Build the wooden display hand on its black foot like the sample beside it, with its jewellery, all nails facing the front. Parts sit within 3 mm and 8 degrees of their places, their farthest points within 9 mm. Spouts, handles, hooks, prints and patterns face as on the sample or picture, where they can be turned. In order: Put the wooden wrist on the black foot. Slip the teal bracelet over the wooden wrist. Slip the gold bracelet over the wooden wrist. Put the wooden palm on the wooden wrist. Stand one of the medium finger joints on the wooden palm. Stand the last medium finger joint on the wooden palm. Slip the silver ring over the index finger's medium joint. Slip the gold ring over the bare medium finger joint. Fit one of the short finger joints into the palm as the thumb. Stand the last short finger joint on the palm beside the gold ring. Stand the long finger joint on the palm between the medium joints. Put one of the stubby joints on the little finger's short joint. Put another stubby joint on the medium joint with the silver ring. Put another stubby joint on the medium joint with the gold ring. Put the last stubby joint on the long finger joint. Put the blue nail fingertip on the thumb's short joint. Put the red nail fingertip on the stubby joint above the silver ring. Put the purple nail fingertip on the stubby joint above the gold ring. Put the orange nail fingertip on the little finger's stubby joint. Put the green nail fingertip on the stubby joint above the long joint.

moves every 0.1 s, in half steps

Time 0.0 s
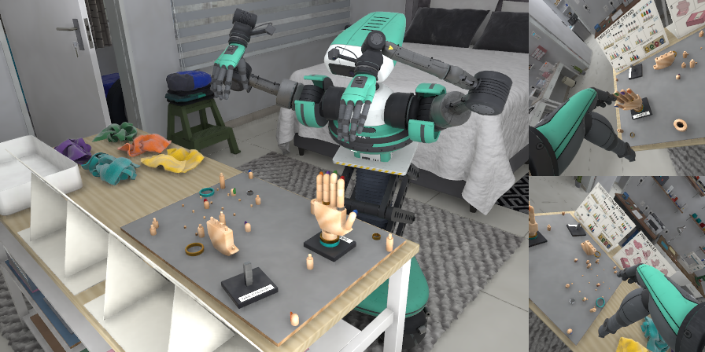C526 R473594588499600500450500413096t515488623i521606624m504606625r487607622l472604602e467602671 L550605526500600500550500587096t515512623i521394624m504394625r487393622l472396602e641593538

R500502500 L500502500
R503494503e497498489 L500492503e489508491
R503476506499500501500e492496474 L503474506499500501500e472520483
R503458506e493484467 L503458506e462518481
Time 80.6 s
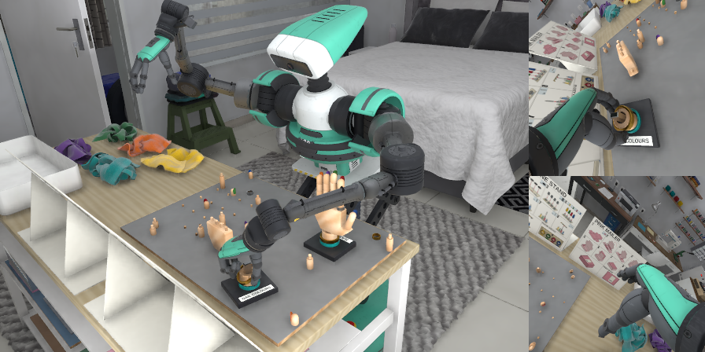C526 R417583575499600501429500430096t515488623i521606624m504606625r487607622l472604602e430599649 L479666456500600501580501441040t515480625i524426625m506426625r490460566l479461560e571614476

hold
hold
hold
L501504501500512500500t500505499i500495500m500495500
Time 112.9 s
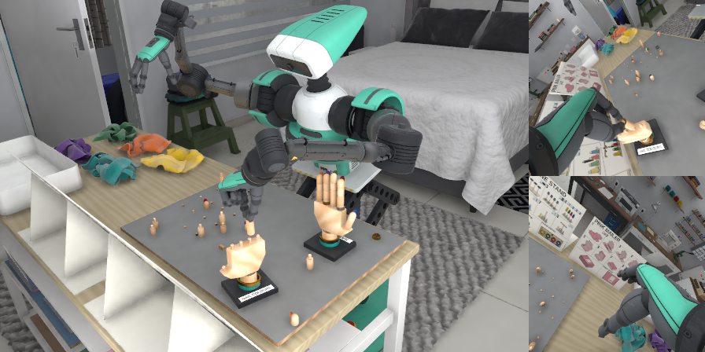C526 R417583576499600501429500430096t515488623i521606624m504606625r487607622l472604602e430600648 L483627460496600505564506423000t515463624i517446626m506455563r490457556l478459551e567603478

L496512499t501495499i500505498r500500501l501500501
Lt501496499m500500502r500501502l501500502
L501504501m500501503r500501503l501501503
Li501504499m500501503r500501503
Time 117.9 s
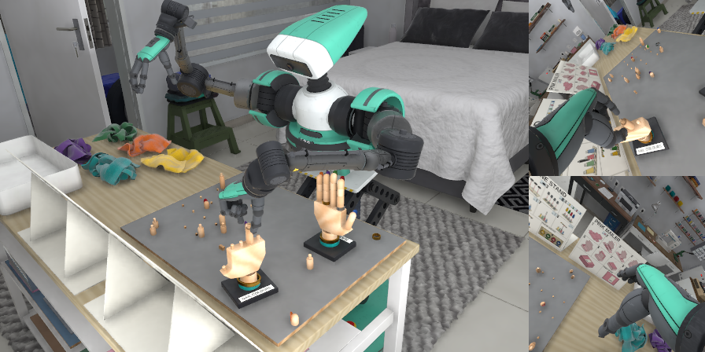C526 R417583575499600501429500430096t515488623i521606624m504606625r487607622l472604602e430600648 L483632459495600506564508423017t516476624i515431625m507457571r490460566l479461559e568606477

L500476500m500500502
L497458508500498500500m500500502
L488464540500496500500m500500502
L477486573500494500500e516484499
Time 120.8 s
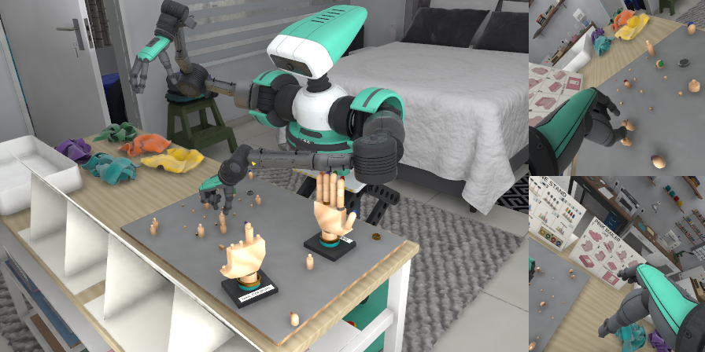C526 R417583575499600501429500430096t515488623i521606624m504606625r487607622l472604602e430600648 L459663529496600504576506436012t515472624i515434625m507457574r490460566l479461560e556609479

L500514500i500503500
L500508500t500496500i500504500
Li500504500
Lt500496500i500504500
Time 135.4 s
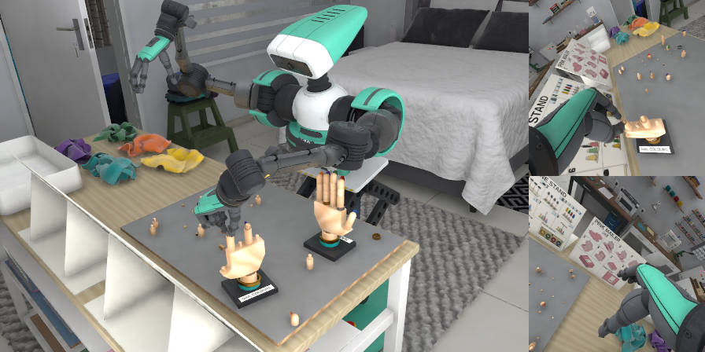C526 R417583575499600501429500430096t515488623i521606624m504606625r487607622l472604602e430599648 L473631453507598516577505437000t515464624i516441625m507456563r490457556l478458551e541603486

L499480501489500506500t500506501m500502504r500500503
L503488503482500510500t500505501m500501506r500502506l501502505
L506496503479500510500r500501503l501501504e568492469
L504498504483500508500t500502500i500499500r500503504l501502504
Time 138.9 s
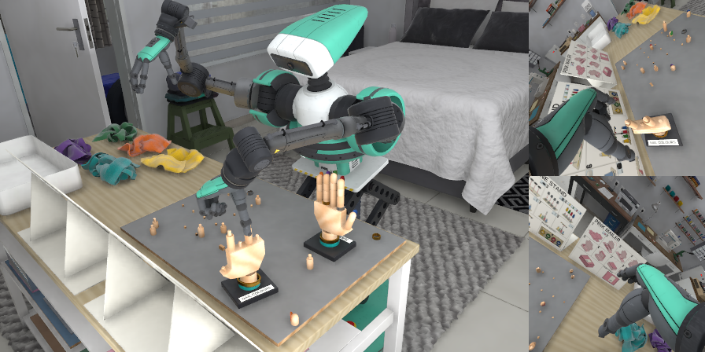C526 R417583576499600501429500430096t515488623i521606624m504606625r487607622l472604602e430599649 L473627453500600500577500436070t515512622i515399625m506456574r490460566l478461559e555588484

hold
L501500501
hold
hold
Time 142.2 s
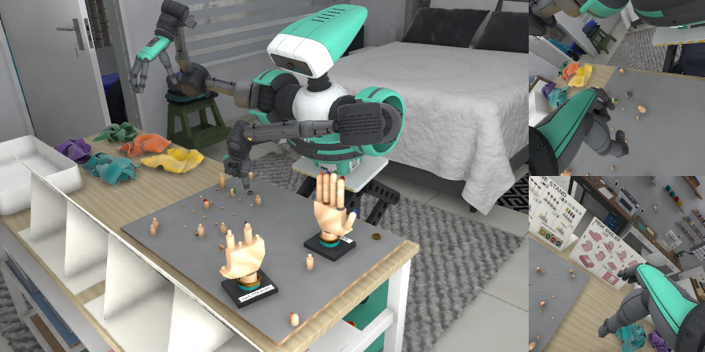C526 R417583575499600501429500430096t515488623i521606624m504606625r487607622l472604602e430599649 L476656553501600499519499402028t516483607i516424608m506456574r490460566l479461560e548590486

L503534606501522501500e435500533
L503536603501520501500
L505542591501518501500
L504550572500516500500
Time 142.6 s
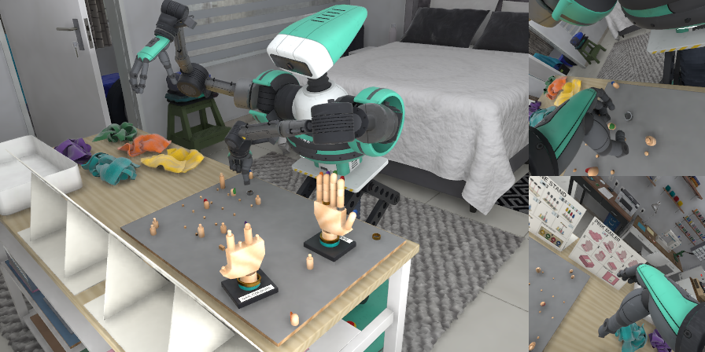C526 R417583576499600501429500430096t515488623i521606624m504606625r487607622l472604602e430599649 L477662571501600499506499400028t516483607i516424608m506456574r490460566l479461560e534592493

L501550544500512500500e465542512
L500542520501508501500e482540501
L500528503e496520499
L501514499e500502500
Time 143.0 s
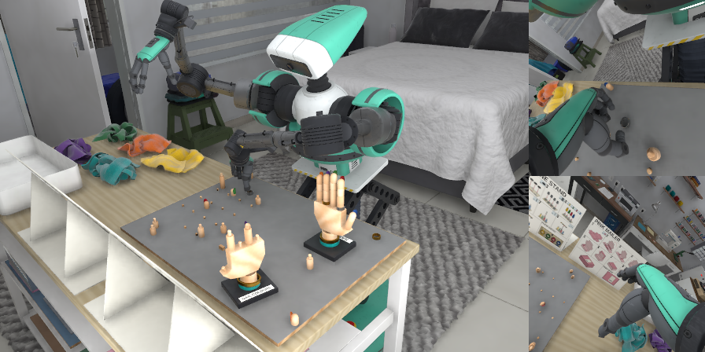C526 R416583575499600501429500430096t515488623i521606624m504606625r487607622l472604602e430600648 L477671577500600499499499400028t516483607i516424608m506456574r490460566l479461560e528599495

hold
L501506501
hold
hold
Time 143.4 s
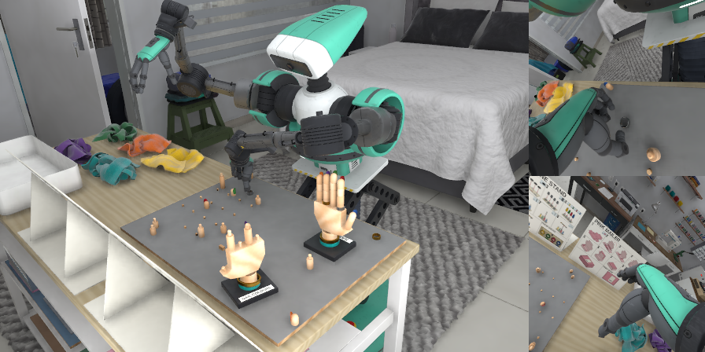C526 R417583576499600501429500430096t515488623i521606624m504606625r487607622l472604602e430600648 L477671577500600499499499400028t516483607i516424608m506456574r490460566l479461560e528599495

L501514499t500497500i500503500
L501526499t501495500i501505500
L500532500i501505500
L499530499t501497500i501505500
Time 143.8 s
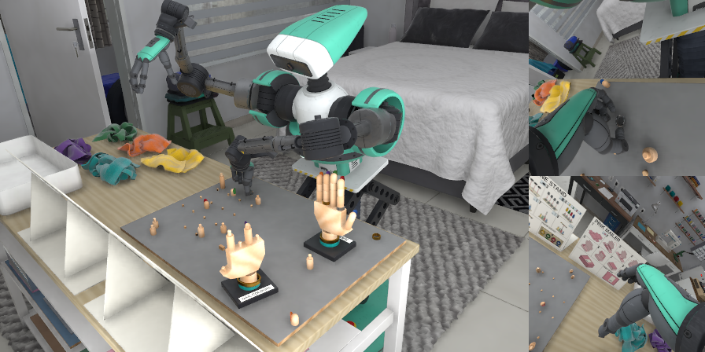C526 R417583575499600501429500430096t515488623i521606624m504606625r487607622l472604602e430600648 L477676577500600499499499400021t517478607i517429608m506456574r490460566l479461560e528602495

L500524500i500505500
L500516500t500499500i500505500
Lt499504500i500505500
Li501505500
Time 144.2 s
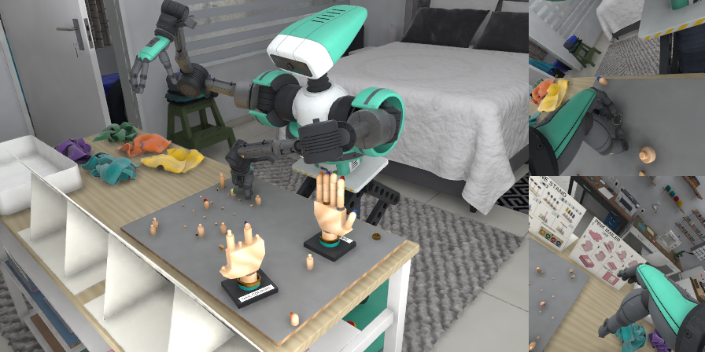C526 R417583576499600501429500430096t515488623i521606624m504606625r487607622l472604602e430600648 L477678577500600499499499400019t516479607i517435608m506456574r490460566l479461560e527604496

Li501505500
Li501505500
Li500505500
Li500505500
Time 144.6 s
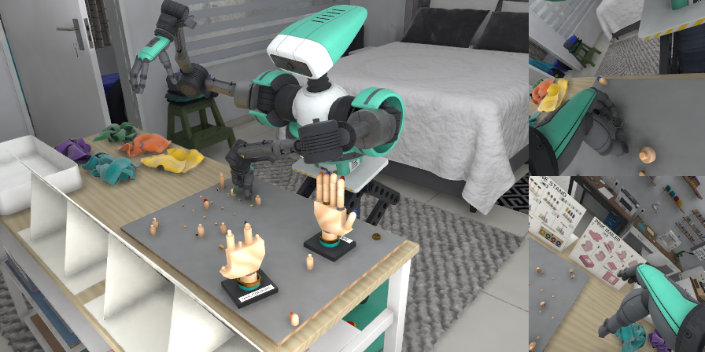C526 R417583575499600501429500430096t515488623i521606624m504606625r487607622l472604602e430600648 L477678577500600499499499400018t516481607i518441608m506456574r490460566l479461560e527603496

Li500505500
Li500505500
Li501505500
Lt500498499i500501499
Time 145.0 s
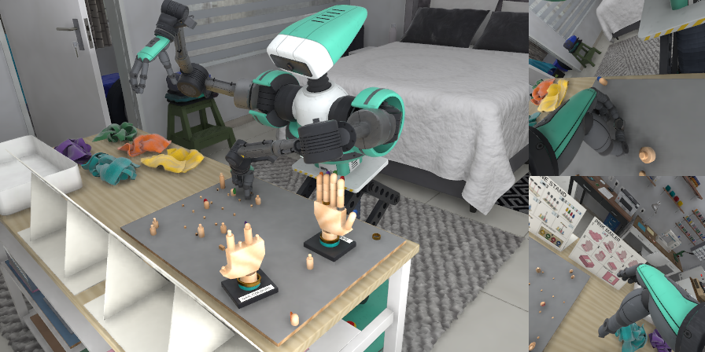C526 R417583576499600501429500430096t515488623i521606624m504606625r487607622l472604602e430600648 L477678577500600499499499400015t516481607i519446609m506456574r490460566l479461560e527603496

Lt501495499i501503498m500500498r500500498l500500498
Lt501494499i501503497m500500497r500500497l501500497
Lm500500497r500500497
Li501506497m500500497r500500497l501499497
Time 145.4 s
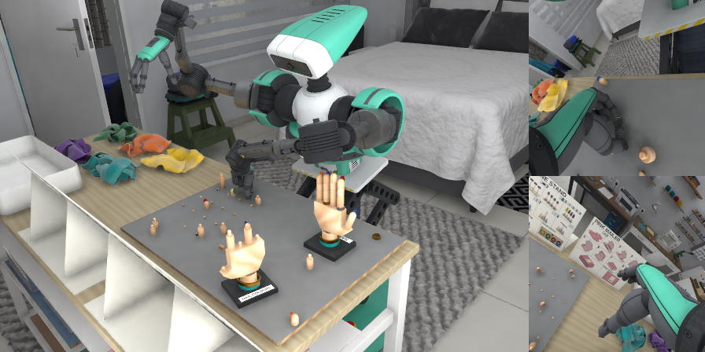C526 R417583575499600501429500430096t515488623i521606624m504606625r487607622l472604602e430600648 L477678577500600499499499400012t517477607i519445608m506456571r490460563l479461557e527603496

Lm500500497r500500497
Lm500500497r500500497l500500498
L501500499500498500500m500500497r500500497l500500498
L500482489500496500500
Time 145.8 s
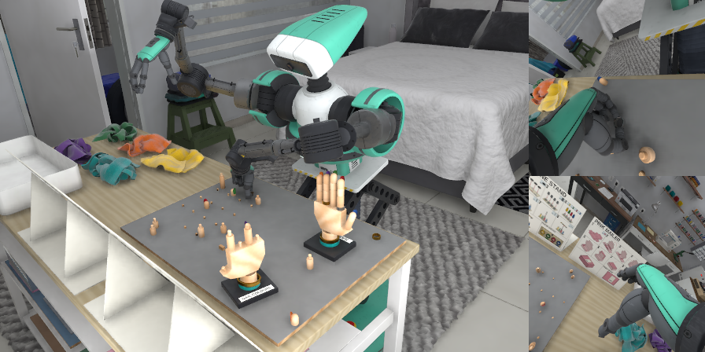C526 R417583576499600501429500430096t515488623i521606624m504606625r487607622l472604602e430600648 L477678576500600499500499400012t517477607i519445609m506456567r490460560l479460554e527603495

L499462473500494500500m500500497r500499497l500499498e526468486
L499452442500488500500
L498456412500482500500m500500497l500499498
L497460397501480499500
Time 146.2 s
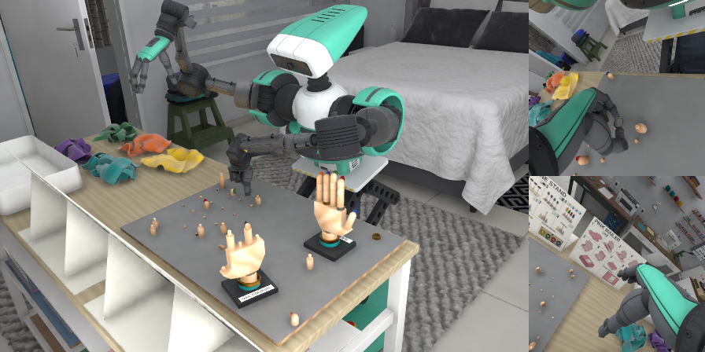C526 R417583576499600501429500430096t515488623i521606624m504606625r487607622l472604602e430599649 L476668563500600500510500401012t517477607i519445609m506456564r490459557l478459552e536599490

L497460394500480497500m500499498r500499499l500499499e571484464
L497460394499478499500e568480472
L495460395499478499500e562484478
L495460395499480499500r499499499e560490481
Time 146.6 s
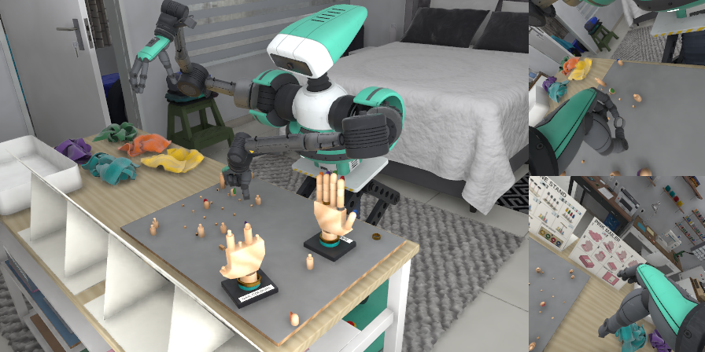C526 R417583576499600501429500430096t515488623i521606624m504606625r487607622l472604602e430599649 L476659541501600500525500403012t517477607i519445609m506455563r490458557l478458551e551596483

L497462394499480499500e551490486
L495460392500480500500e548490489
L495460395500478500500e541488493
L497460397499478499500
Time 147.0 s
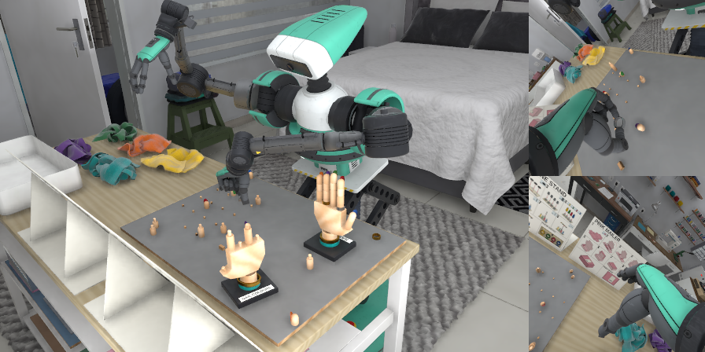C526 R417583575499600501429500430096t515488623i521606624m504606625r487607622l472604602e429600648 L475651519501600500540500408012t517477607i519445609m506455563r490458556l478458551e561595480

L497458397499480499500
L497460394499480499500
L495462395499480499500
L495462395499478499500e504486507
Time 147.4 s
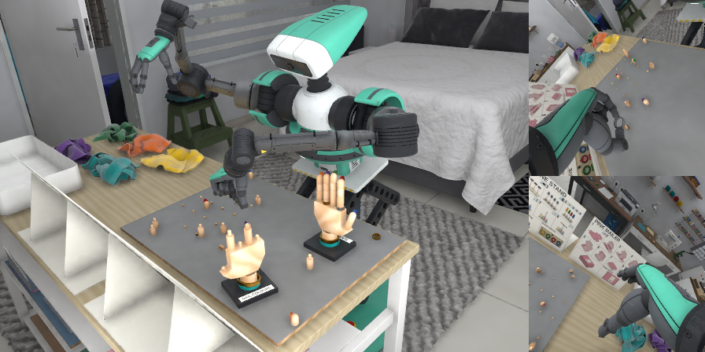C526 R417583575499600501429500430096t515488623i521606624m504606625r487607622l472604602e430600648 L474642497502600500553500415012t517477607i519445609m506455563r490458556l478458551e566595479

L495462395499478499500
L497458397499480499500
L498460395499480499500
L497460394499480499500
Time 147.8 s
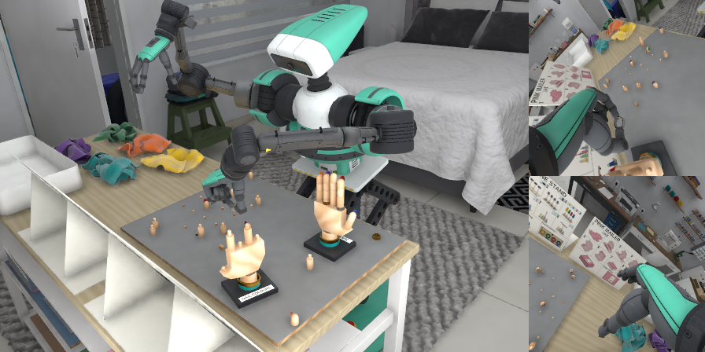C526 R417583576499600501429500430096t515488623i521606624m504606625r487607622l472604602e430599649 L473634478502600501564499423012t517477607i519445609m506455563r490458556l478458551e564593480

L495464395499480499500e463490511
L496474402499480499500e455490514
L498488412497482500500
L499512442497486500500
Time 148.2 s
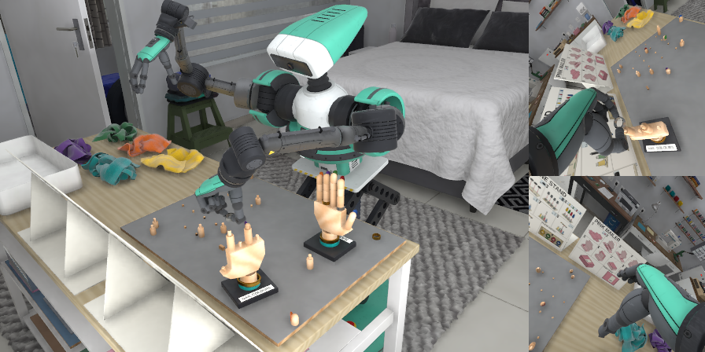C526 R417583576499600501429500430096t515488623i521606624m504606625r487607622l472604602e430599649 L473628455502600501575499434012t517477607i519445609m506455563r490458556l478458551e555593482

L499530473
L500530494
L500518500499498499500
L501506501
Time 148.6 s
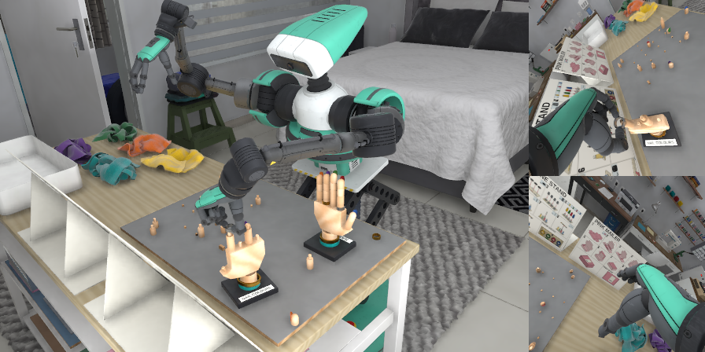C526 R417583575499600501429500430096t515488623i521606624m504606625r487607622l472604602e430599649 L473632453503600500577498436012t517477607i519445609m506455563r490458556l478458551e555595482

hold
hold
hold
L496504499511500494500
L490510499524498487500
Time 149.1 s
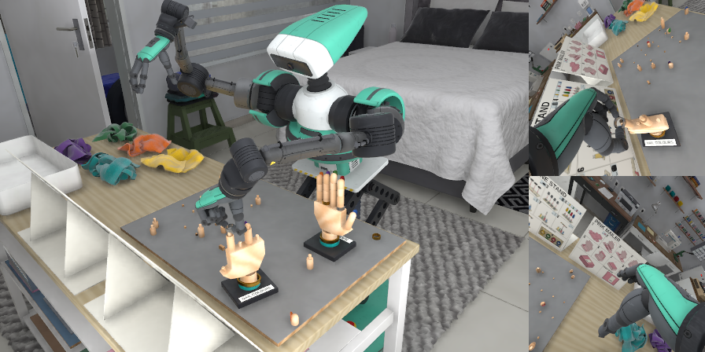C526 R417583575499600501429500430096t515488623i521606624m504606625r487607622l472604602e430599649 L473632453504600503577499436012t517477607i519445609m506455563r490458556l478458551e552596482

L490516501527498485500
L496516501517500489500e389534556
L501510504509500494500e429522542
L506510506e477510514
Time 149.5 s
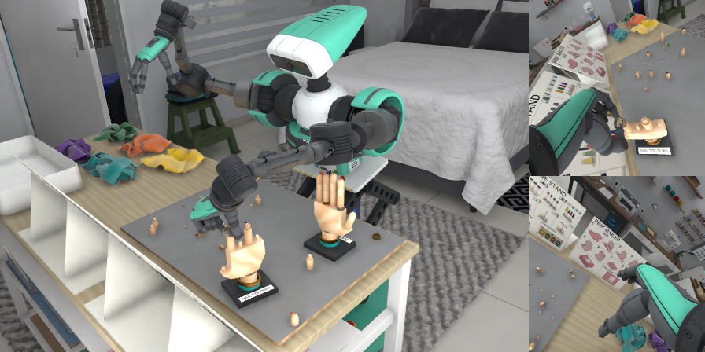C526 R416583575499600501429500430096t515488623i521606624m504606625r487607622l472604602e430599648 L471635454512598517577502436012t517477607i519445609m506455563r490458556l478458551e532603491

Lt499498499r500499500
hold
L500502503500500500500
hold
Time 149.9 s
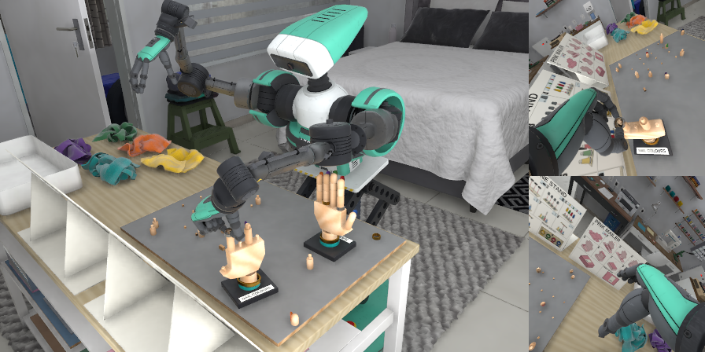C526 R417583575499600501429500430096t515488623i521606624m504606625r487607622l472604602e430599649 L472635454512598517577502436012t516477607i519445609m506455563r490457556l478458551e533603491

hold
hold
hold
hold
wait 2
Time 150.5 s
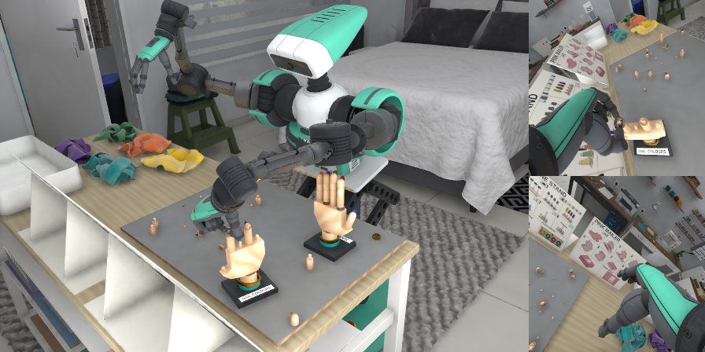C526 R417583575499600501429500430096t515488623i521606624m504606625r487607622l472604602e430599649 L472635454512598517577502436012t516477607i519445609m506455563r490457556l478458551e533603491

L504506501501500499500e510496493
L504512501
L504516501501500499500
L501516501501500499500
